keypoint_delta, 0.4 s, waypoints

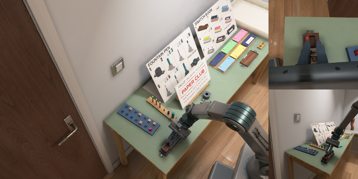R 103 1311 574, -56 72 -41, -72 -17 67, 13. Base. Camera 1389, -6 81 58, 100 7 0

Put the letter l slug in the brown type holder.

R499505501495498504514503487
